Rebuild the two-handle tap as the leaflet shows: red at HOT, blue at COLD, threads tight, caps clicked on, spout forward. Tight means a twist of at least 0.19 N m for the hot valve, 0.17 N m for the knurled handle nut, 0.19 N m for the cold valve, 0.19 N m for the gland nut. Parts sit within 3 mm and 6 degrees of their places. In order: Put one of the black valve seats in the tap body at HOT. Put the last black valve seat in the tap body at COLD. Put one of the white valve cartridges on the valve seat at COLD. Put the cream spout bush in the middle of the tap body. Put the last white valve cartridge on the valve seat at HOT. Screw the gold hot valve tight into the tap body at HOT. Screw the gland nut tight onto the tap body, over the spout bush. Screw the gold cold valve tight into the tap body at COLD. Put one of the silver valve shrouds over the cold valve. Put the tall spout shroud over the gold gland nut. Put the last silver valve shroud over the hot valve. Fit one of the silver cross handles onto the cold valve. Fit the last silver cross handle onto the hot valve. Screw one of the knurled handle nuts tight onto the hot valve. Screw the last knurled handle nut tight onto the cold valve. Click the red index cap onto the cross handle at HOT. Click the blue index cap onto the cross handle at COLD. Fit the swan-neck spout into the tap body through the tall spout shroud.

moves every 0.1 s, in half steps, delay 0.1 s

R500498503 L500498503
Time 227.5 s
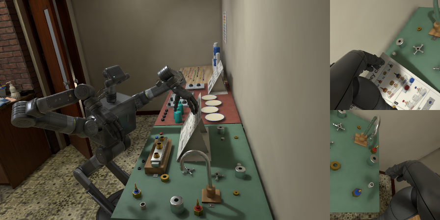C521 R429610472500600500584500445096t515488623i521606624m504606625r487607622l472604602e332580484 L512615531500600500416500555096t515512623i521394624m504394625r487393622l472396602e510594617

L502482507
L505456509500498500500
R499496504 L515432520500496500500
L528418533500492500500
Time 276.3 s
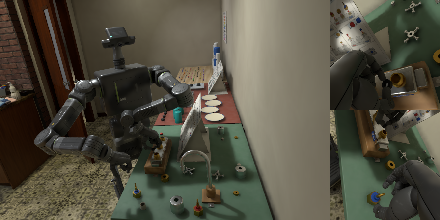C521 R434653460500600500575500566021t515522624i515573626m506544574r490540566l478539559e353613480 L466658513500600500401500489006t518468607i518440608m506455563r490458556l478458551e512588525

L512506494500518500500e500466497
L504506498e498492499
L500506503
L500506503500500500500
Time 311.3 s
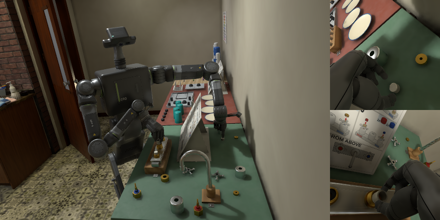C521 R472655533500600500583500445008t515530624i515561626m507545563r490543556l478542551e397643502 L571675567500600500480500402018t515476624i515430626m506457574r490460566l478460559e561581604

R500496503
R500498500
R498502499
hold
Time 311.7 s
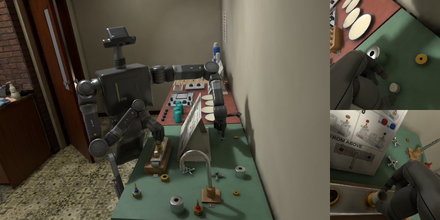C521 R473655534500600500583500445008t515530624i515561626m507545563r490543556l478542551e398643502 L571675567500600500480500402018t515476624i515430626m506457574r490460566l478460559e561581604

R498502499
R498502499
R498504499
hold
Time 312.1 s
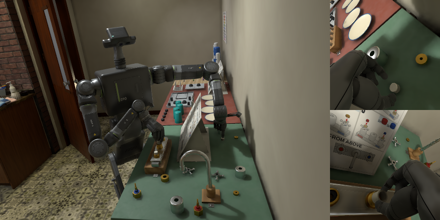C521 R473656533500600500583500445008t515530624i515561626m507545563r490543556l478542551e397643502 L571675567500600500480500402018t515476624i515430626m506457574r490460566l478460559e561581604

R496500499
R500498497
hold
R500498497
R498496496
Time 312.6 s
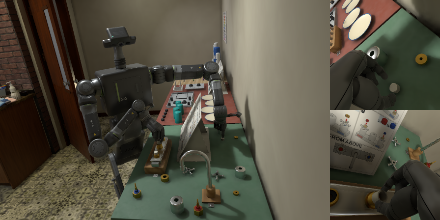C521 R473656533500600500583500445009t515530624i515561626m507545563r490543556l478542551e397643502 L571675567500600500480500402018t515476624i515430626m506457574r490460566l478460559e561581604

R500498497
R498500499
R497502500
R497502500
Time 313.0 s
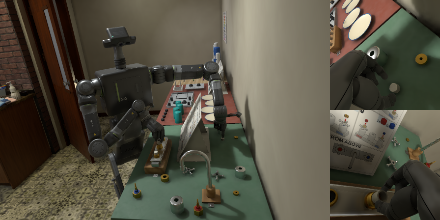C521 R473655533500600500583500445008t515530624i515561626m507545563r490543556l478542551e397643502 L571675567500600500480500402018t515476624i515430626m506457574r490460566l478460559e561581604

R497504500
R499502502
R500500500
R500498497
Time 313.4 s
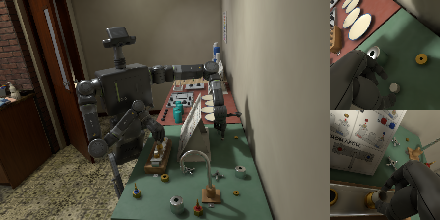C521 R473656533500600500583500445008t515530624i515561626m507545563r490543556l478542551e397643502 L571675567500600500480500402018t515476624i515430626m506457574r490460566l478460559e561581604

hold
R498498496
R495496496
R495498496
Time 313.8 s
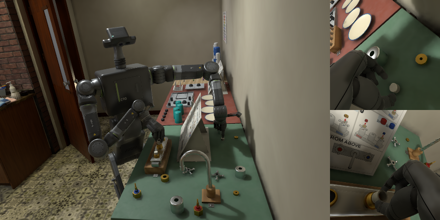C521 R473655532500600500583500445009t515530624i515561626m507545563r490543556l478542551e397643502 L571675567500600500480500402018t515476624i515430626m506457574r490460566l478460559e561581604

R498500496
R498502499
R498502499
R497504500
